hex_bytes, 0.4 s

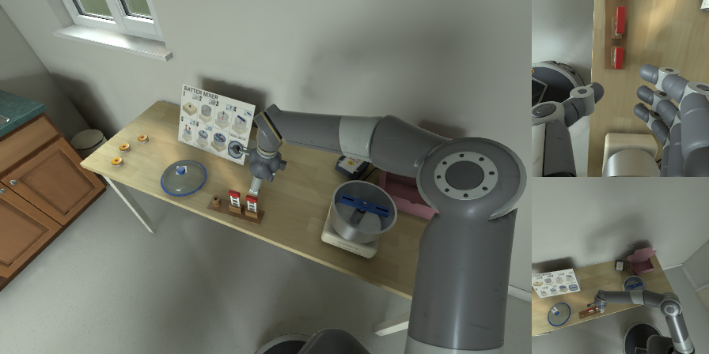R -22 652 507, -14 98 12, 33 -7 94, 44, tips 0 -35 176, 30 33 178, 0 33 178, -30 32 178. Base. Head 48 51. Camera 908, 0 78 63, 100 0 0

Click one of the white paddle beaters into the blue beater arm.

8D17DBA0C7FC8107FEB57800800800800800800800800800800800800800800800800800
